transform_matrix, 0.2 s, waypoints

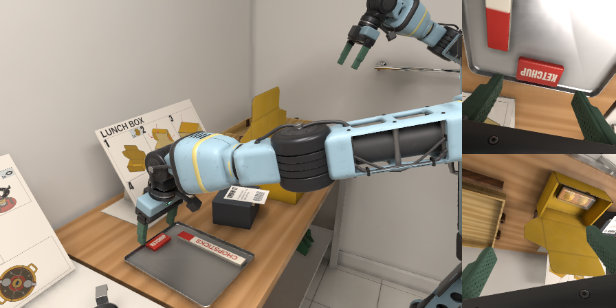R 447 -288 1237, 33 27 -90, -64 77 0, 110. L 662 443 900, 30 0 -95, 0 100 0, 84. Base. Camera 114 882 1381, 54 -75 -38, -82 -58 -2
right matrix: -0.695 -0.640 0.328 0.447 -0.579 0.768 0.272 -0.288 -0.426 -0.001 -0.905 1.237; gripper: 0.110
left matrix: -0.954 -0.002 0.300 0.662 -0.002 1.000 0.002 0.443 -0.300 0.001 -0.954 0.900; gripper: 0.084
base: 0.000 0.000 0.000

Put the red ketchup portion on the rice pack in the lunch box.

right matrix: -0.698 -0.638 0.326 0.447 -0.574 0.770 0.280 -0.288 -0.429 0.008 -0.903 1.237
left matrix: -0.953 -0.002 0.303 0.663 -0.001 1.000 0.004 0.443 -0.303 0.003 -0.953 0.893
